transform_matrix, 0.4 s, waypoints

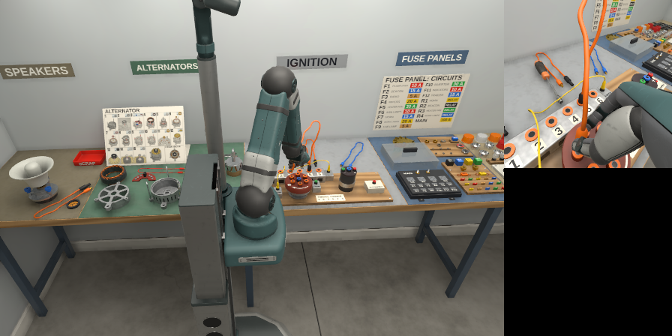R 248 448 1018, -32 40 -86, 90 41 -14, 2, tips 15 35 124, 16 59 125, 6 45 62. Base. Camera 28 -778 1895, 2 81 -58, 100 -5 -2
matrix: -0.300 0.900 -0.317 0.248 0.819 0.414 0.398 0.448 0.490 -0.140 -0.861 1.018; gripper: 0.002; thumb: 0.015 0.035 0.124; index: 0.016 0.059 0.125; middle: 0.006 0.045 0.062
base: 0.000 0.000 0.000

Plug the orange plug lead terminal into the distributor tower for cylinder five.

matrix: -0.301 0.899 -0.317 0.248 0.821 0.414 0.394 0.448 0.485 -0.141 -0.863 1.008; gripper: 0.001; thumb: 0.019 0.067 0.109; index: 0.023 0.027 0.109
base: 0.000 0.000 -0.001
